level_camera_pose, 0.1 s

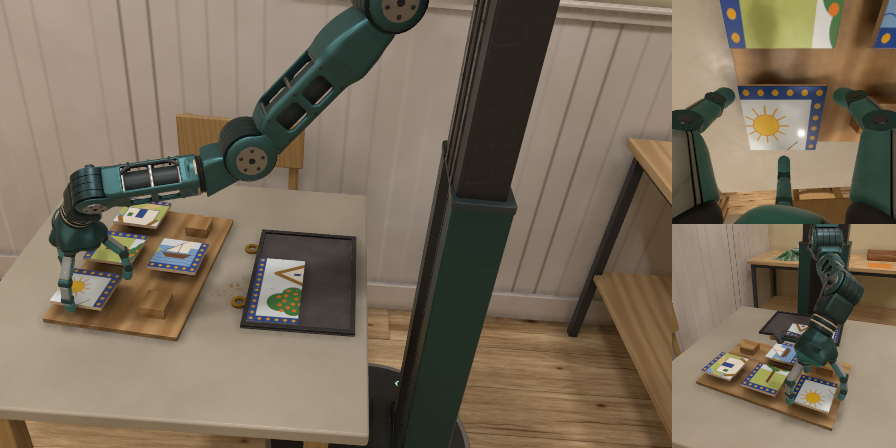R -420 791 919, 0 100 0, 80 0 -61, 125, tips 0 -71 153, 61 35 153, -61 35 153. Base. Camera 1599, 4 56 83, 100 -7 0
R395698480500600500580500439125t500500500i500500500m500500500 B500500500

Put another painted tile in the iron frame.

R395700480500600500580500439125
